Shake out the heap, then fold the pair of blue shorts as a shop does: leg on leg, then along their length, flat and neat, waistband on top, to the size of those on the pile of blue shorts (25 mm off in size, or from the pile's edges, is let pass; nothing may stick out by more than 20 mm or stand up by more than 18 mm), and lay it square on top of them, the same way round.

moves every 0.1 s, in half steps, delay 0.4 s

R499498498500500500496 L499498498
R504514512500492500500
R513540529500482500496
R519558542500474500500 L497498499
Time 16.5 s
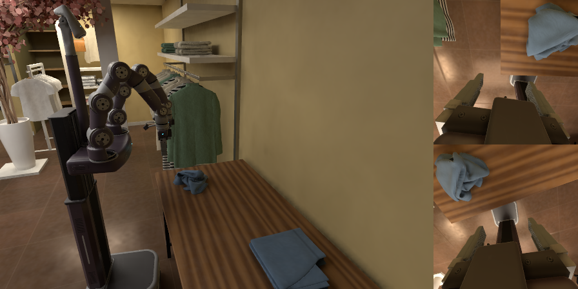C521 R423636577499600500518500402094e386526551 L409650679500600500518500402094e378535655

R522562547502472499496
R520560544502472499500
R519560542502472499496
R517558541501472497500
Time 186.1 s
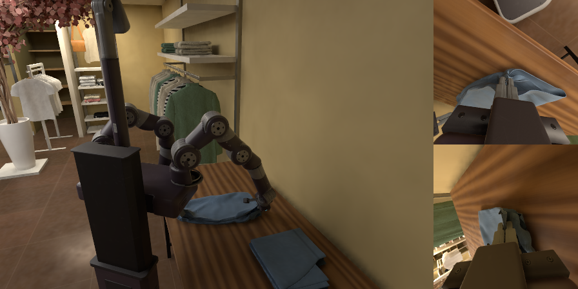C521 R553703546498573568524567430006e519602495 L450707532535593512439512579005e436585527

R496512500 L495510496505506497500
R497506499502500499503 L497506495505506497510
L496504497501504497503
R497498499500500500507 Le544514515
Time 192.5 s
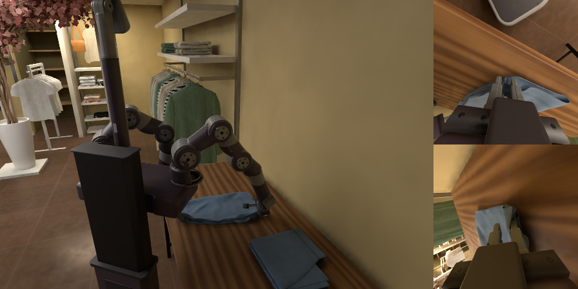C521 R552709545498570571524570432022e520609494 L447712530533594511444510582020e436591526

R500482478490500498500 L494480505490488521500
R499482480490500498500 L497478508490488521500
R498482483491500496500 L499478512490488521500
R498484488494500497500 L500482509493490517500
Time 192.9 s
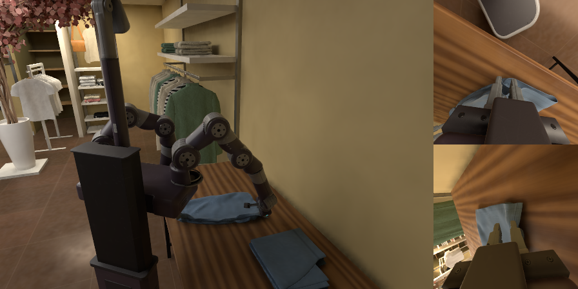C521 R553704539499572570524568431022e520604491 L443708529518598506438506579020e437584527

R498492492 L498490505
Le537496510
Le536498508
Le536498508
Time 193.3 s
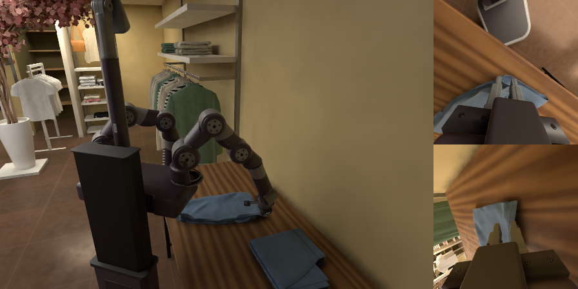C521 R553701535500576565526563426022e519598490 L443704531503600500431502572020e437578529

Le536498508
Le536498508
L498500501
L498502501
Le537500510
hold
Le536496508
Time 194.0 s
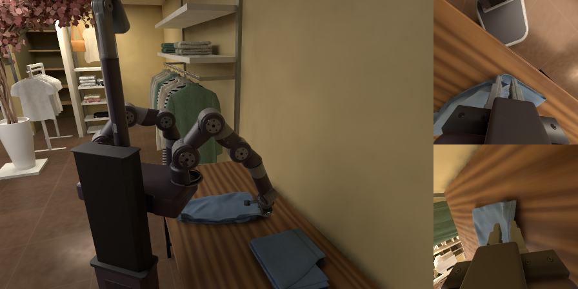C521 R553701535500577564526562426022e518597489 L443703531501600500430501572020e438577530

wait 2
R490474498490498498504 L497494524500488500504
R482452496480498497509 L495488547501476502507
R478442498475498495500 L492486558501470502500
R475444499473498496504 L491484556500468500503
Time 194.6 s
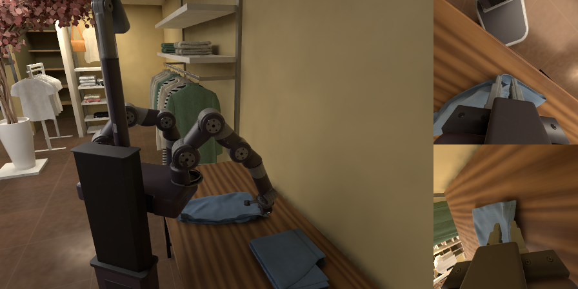C521 R553701535500577564526562426022e518597489 L443704532501600500430501572020e438577530

R472446499474498498500 L491484552500470500500
R472448499476498497505 L494482548500470500504
R470448500476496497500 L492482545500468500500
R469448500476496497508 L488480542500466500504
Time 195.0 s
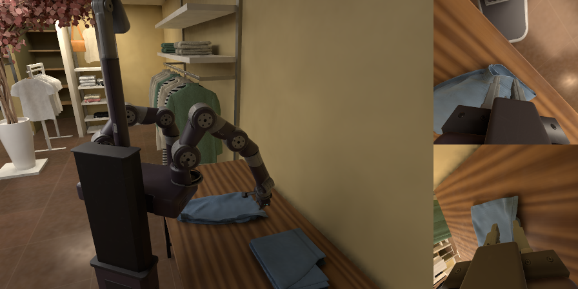C521 R550692534502585553528551418035e515586492 L442702541500600500419500559030e435576536

R466448504479496499500 L485478540501464502500
R463450506485494501507 L485478540501464502504
R459452508487494500500 L484478538500466500500
R457452509487494500508 L483476536502466499503
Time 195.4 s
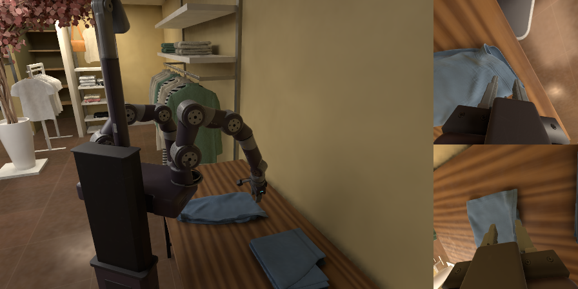C521 R544681534503593537531535411048e509571496 L441698551500600500408500538038e430573543

R455452512487494500500 L480474535502464499500
R451452514486494503508 L479474533500464500504
R448452518486494503500 L475472531500466500500
R447454519487494500508 L475472529500466500504
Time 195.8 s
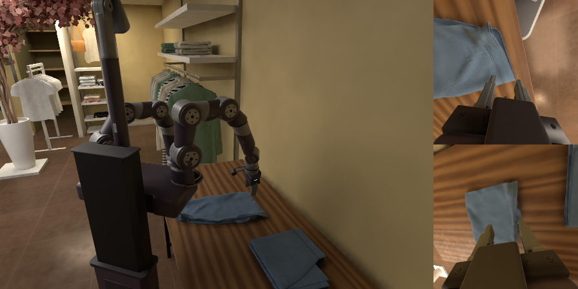C521 R536670536503597525535523409063e504555502 L437693561500600500401500510045e424569549

R443456521487492500500 L474470527500464500500
R441456521487492500507 L471470526501464502503
R440456524488494502500 L469468523501466502500
R439458525488494502508 L470466520500466500504
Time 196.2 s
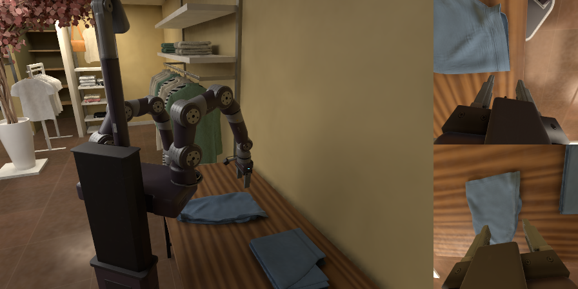C521 R526661539501599515539514409079e498544506 L433688568500600500401500484053e419564552

R435458527486494503500 L469466518500464500500
R437462526488494502500 L470468516500466500500
R459476517 L478480509500480500500
R482490505498498501500 L490492503
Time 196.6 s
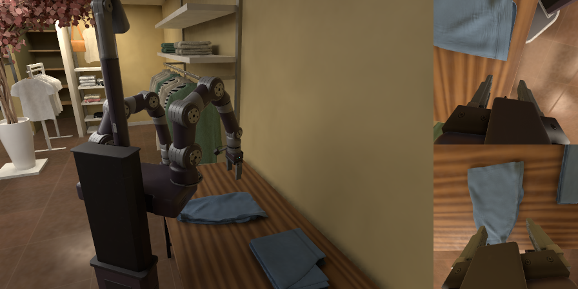C521 R515653544501600507543506410094e491539508 L428682572500600500408500462060e414560554

R497496499498500501500
hold
hold
hold
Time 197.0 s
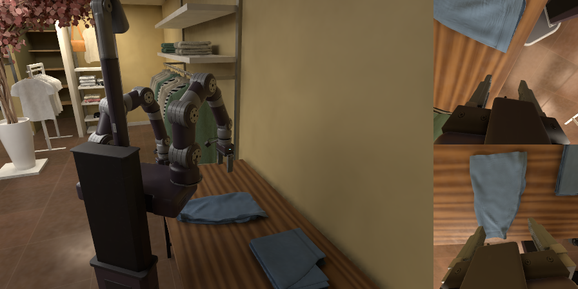C521 R505647548501600500546500411094e484536509 L423677575500600500417500445060e409555554

hold
B499502498
B496507491
B491515481
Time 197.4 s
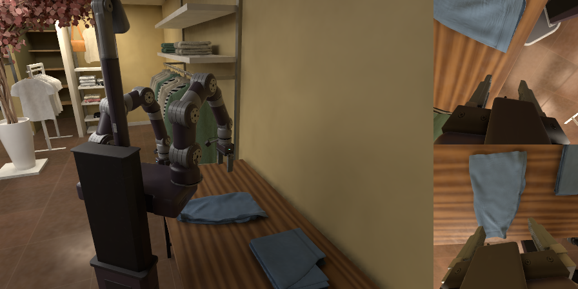C521 R505647548500600499545499411094e484536509 L423677575500600500416500445060e409555554

B487523470
B483531460
B479538451
B476545443
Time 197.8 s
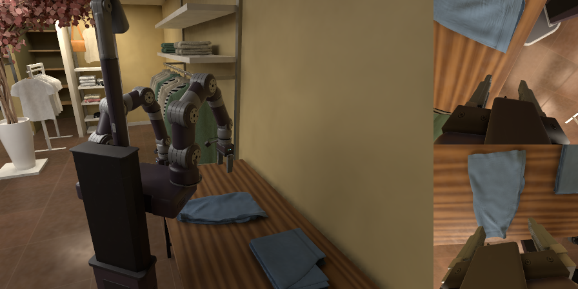C521 R505647546500600499544499410094e483536508 L423677575500600500415500447060e408555554

B474550436
B472555430
B470559425
B469562421
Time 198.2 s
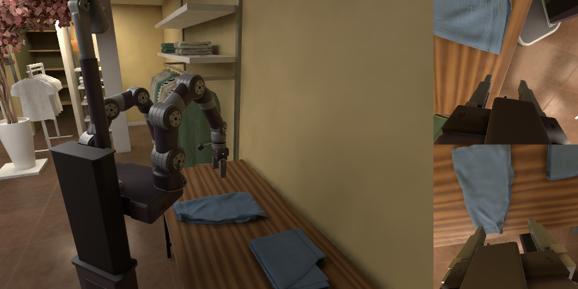C521 R497647531500600499532499405094e472535498 L419677570500600500409500458060e403555552

B468563419
B468564418
B468564419
B469563421
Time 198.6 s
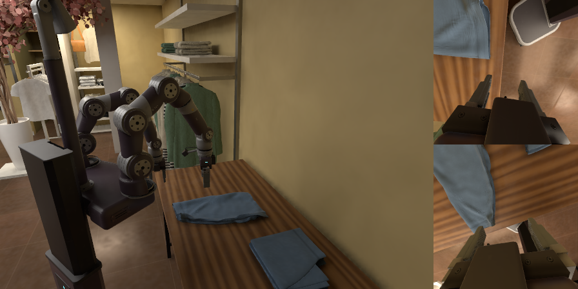C521 R480647510500600499512499401094e449536483 L412677564500600500403500477060e392555549

B470559425
B471555430
B473550436
B476545442
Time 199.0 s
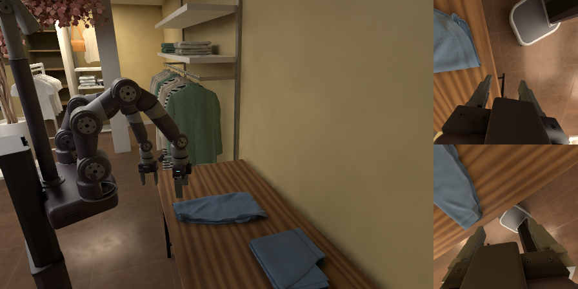C521 R455647490500600500488500401094e420536471 L402677559500600500400500501060e380555549

B480539450
B483532459
B487524469
B491515480
